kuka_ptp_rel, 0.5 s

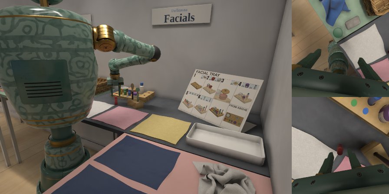R joints 56 70 -80 124 85 -88 83, 345 -310 80, 6 -1 -100, 0 -100 1, 41. L joints 96 25 -94 122 121 -104 130, 343 59 228, 0 0 -100, 0 -100 0, 110. Torso joints 375. Base. Camera -855 -193 448, 91 -26 -31, -27 -96 1

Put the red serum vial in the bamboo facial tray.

R: PTP_REL {A1 -3.74, A2 -2.57, A3 -1.04, A4 -4.49, A5 -5.54, A6 4.57, A7 -2.04}
